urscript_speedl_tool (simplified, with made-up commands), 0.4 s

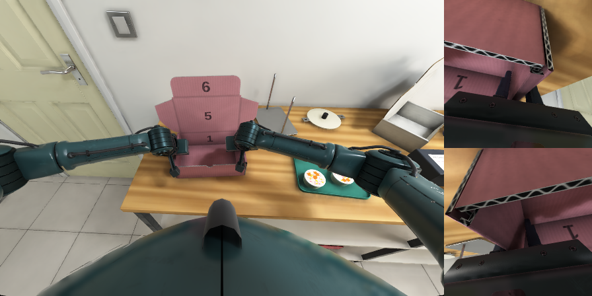R 66 504 443, -2 85 53, -100 2 -7, 28. L -172 504 424, -4 85 53, -100 0 -7, 28. Base. Head 0 49. Camera 534, 0 75 66, 100 0 0

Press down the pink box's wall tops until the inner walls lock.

right: speedl(in_tool([-0.001, -0.009, 0.004, 0.00, 0.00, 0.00]), a=5)
right: rq_move(255)
left: speedl(in_tool([0.000, 0.000, 0.000, 0.00, 0.00, 0.00]), a=5)
left: rq_move(190)
set_base([0.000, 0.000, 0.000])
set_head([0.00, 0.00])
